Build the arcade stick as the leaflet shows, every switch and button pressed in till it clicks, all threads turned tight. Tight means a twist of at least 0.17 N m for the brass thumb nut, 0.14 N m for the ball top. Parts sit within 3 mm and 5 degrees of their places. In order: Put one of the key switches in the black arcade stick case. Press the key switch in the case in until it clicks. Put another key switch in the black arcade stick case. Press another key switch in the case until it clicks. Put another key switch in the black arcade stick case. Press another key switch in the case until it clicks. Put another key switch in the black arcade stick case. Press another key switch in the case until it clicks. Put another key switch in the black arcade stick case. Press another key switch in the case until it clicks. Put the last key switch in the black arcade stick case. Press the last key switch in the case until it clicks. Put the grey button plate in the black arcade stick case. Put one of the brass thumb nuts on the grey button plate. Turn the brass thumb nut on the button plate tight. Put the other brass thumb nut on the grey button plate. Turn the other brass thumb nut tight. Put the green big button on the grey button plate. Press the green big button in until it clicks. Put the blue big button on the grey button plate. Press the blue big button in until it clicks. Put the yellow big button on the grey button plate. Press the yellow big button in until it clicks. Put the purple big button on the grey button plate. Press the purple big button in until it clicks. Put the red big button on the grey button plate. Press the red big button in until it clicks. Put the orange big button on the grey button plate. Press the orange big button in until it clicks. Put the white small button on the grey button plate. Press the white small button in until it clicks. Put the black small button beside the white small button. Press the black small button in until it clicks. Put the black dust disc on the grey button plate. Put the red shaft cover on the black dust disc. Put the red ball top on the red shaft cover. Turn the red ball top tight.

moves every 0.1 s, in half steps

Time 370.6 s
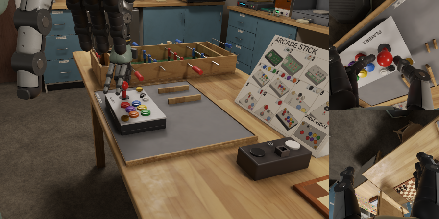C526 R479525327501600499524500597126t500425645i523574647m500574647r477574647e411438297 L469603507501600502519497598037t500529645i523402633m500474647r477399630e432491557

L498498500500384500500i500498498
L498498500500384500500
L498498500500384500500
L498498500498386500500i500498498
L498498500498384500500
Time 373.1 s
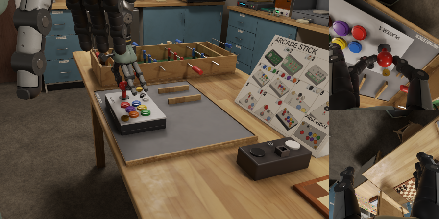C526 R478525327501600499524500597126t500425645i523574647m500574647r477574647e411438297 L469603507500600502441498580028t500525645i523410639m500479646r477405636e432492557

L498498500500614500500i500501500
L498498500500612500500
L498498500500614498500r500504502
L498498500500614498500r500504503
L498498500502612500500r500505503
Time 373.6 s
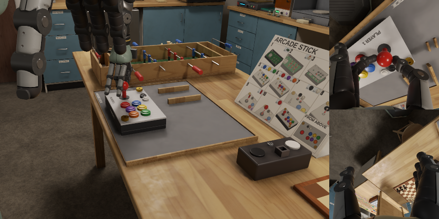C526 R478525327501600499524500597126t500425645i523574647m500574647r477574647e411438297 L469603507501600502542498591028t500525645i523416643m500479646r477413641e432491557

L498498500502612500500
L498498500500612500500r500499499
L498498500500614500500m500516495r500500499
L498498500500612498500r500501500
L498498500500612498500r500503502
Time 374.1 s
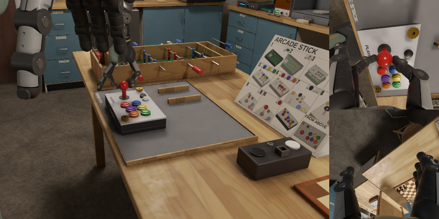C526 R479525327501600499524500597126t500425645i523574647m500574647r477574647e411438297 L468603508501600502600498508028t500525645i523416643m500478646r477416642e432490557

L498498500500612500500r500505502
L498498500500614500500
L498498500500614498500r500502501
L498498500500614498500r500502501
L498498500502612500500
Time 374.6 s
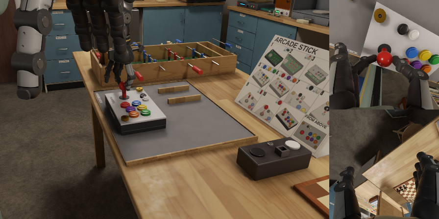C526 R479525327501600499524500597126t500425645i523574647m500574647r477574647e411438297 L469603508501600501556500417028t500525645i523416643m500479646r477420645e432490557

L498498500502614500500
L500498500500614500500
L500498500500614500500
L500498500500606500500
L498498500500566500500
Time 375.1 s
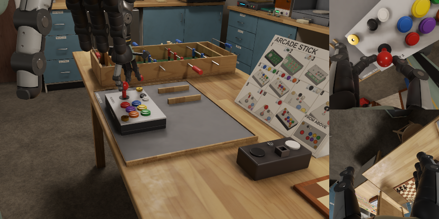C526 R478525327501600499524500597126t500425645i523574647m500574647r477574647e411438297 L469603508501600502457502410028t500525645i523416643m500479646r477422645e432491557

L498498500500524500500
hold
hold
L498498500500498498500t500492498i500496498m500512496
L498498500500494498500t500497499i500499499m500504499
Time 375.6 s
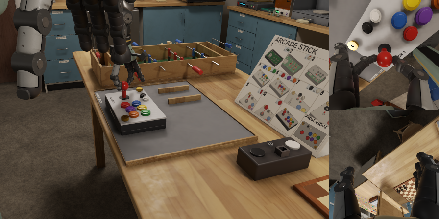C526 R479525327501600499524500597126t500425645i523574647m500574647r477574647e411438297 L469603508501600502448502415028t500525645i523416643m500479646r477422645e432490557

L498498500500486500500t500501500i500501500m500499500
L498498500498472500500i500501501
L498498500498436500500t500501500m500499500
L496498500500402500500m500499500
L496498498500388500500t500502500i500498499m500497500r500495498
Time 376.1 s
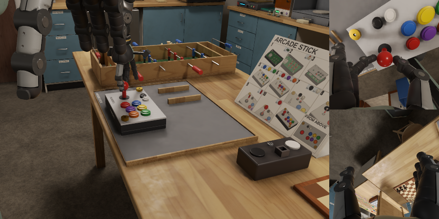C526 R479525327501600499524500597126t500425645i523574647m500574647r477574647e411438297 L469603508501600502491502400032t500527645i523415643m500477646r477422645e432490557

L498498498500384500500i500497498m500497500
L496498500500386500500
L496498498500384500500i500493495r500490494
L496500498500384500500i500488491r500488493
L498498498500384500500i500489492r500488492
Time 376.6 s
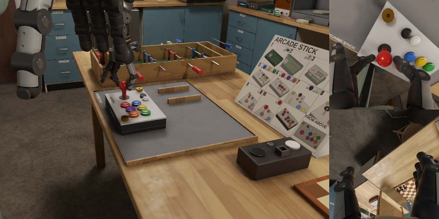C526 R479525327501600499524500597126t500425645i523574647m500574647r477574647e411438297 L469603508501600502584500446037t500529645i523411640m500474647r477411640e432490557

L498498498500384500500r500490492
L498498498500384498500i500489491r500495496
L496498498500386498500r500495496
L496498500500384500500
L498498500500386500500r500496497
